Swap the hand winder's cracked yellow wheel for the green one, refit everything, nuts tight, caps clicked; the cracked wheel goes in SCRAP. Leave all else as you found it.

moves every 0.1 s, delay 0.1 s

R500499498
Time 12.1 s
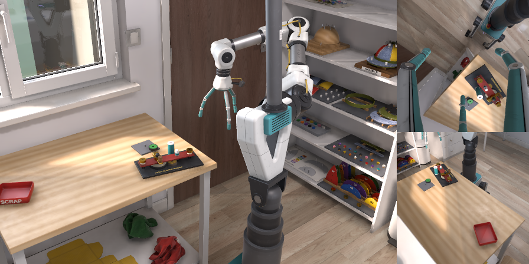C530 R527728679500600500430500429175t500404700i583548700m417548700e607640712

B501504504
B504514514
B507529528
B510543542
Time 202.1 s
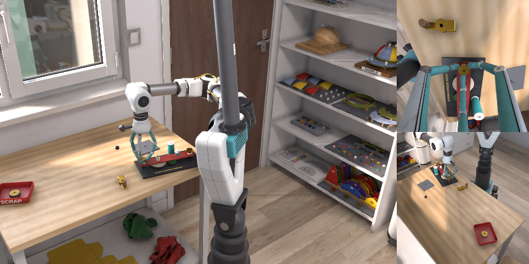C530 R441762644499600501523499597023t500484699i517510699m485509699e514698694

R497499500500575500500
R498499501500574500500
R498500501500574500500e500502500
R499500501500574500500
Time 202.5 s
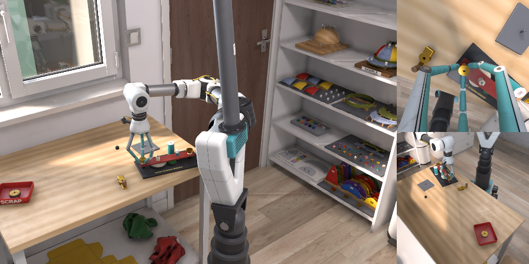C530 R440762644500600501590499543023t500484699i517510698m484509699e513700693

R499499501501575500500
R500499502501575500500
R500499502500575500500
R501500502500575500500
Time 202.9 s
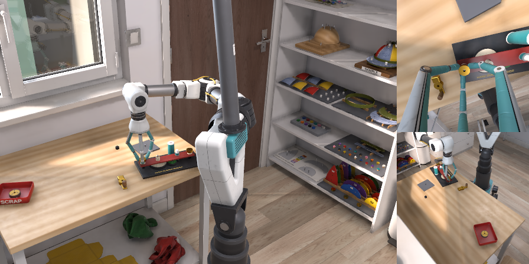C530 R440762645501600501590499456023t500485699i517511699m485510699e512701693

R501500501500575500500
R502500501500574500500e505502500
R502499500500574500500
R502499500500574500500
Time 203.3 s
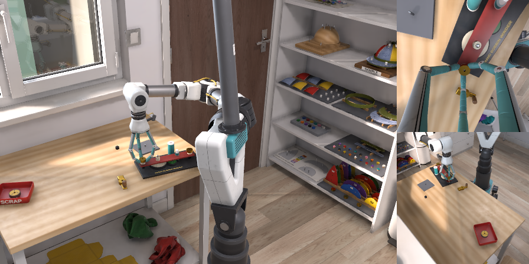C530 R440762646501600499521499402023t500485698i518511699m485510699e513703693

R502499500500571500500
R502499499500550500500
R501499499500526500500
hold
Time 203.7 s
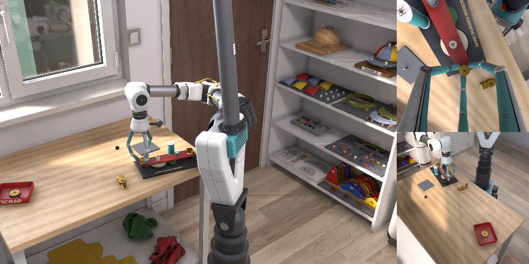C530 R441762646501600498443499418023t500485699i518510699m486510699e515704693

hold
hold
R500499499500497500500t501506499i487494496m510494497
R500499499500490500500t500502500i495498499m503498499
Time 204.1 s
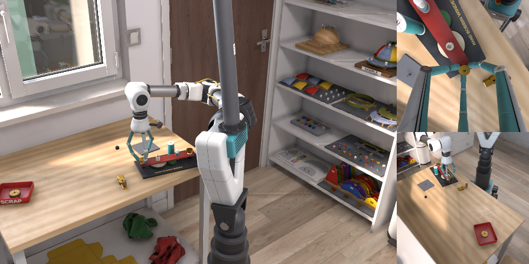C530 R441762646500600498438499422023t500485699i519510699m486510699e515704693

R500499498500470500500t500499500i501500500m499500500
R500500498500448501500i501500500m499501500
R500499498500433501500t500498500i502500500m499502500e502494502
R501499498500427502500t500497500i502500500m499502500
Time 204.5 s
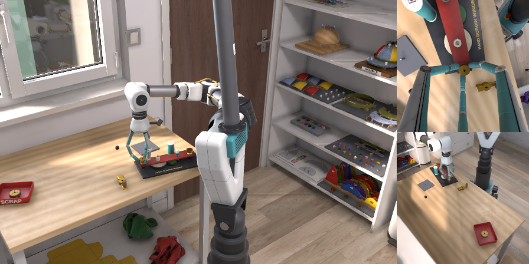C530 R441762646501600498474498404027t500483699i520512699m483510699e515704693

R501498498500426502500t500497500i503501500m499502500
R501499498500426501500i501501500m499502500
R500498498500426501500i499500500
R500498498500426501500i497499500m500501499
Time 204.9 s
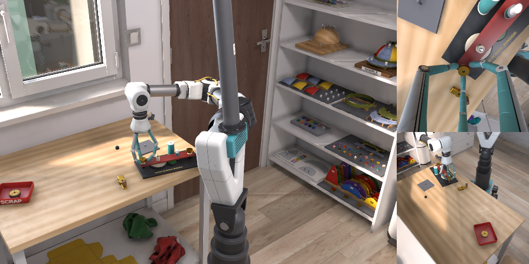C530 R441762646500600498558498419033t500480699i522512699m481513699e515702693

R500498498500425501500t500497500i498499500
R501499498500425501500m499499500
R501499498499425501500t500497500e503495502
R501499498499426501500i501500500
